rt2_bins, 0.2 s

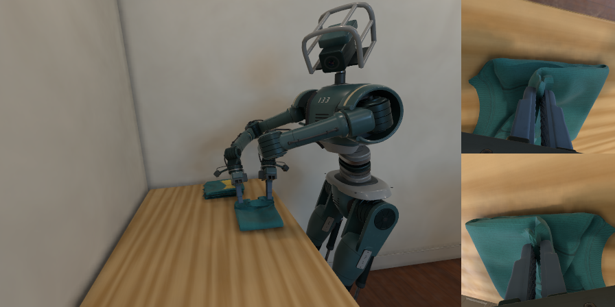R 439 -46 66, -5 40 -91, 0 -91 -40, 7. L 311 -51 67, 13 41 -90, 0 91 42, 8. Base. Camera 542 917 510, -8 -97 -23, -99 10 -7

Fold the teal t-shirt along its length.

0 127 125 121 134 128 128 239 128 126 121 134 128 128 238 128 128 128
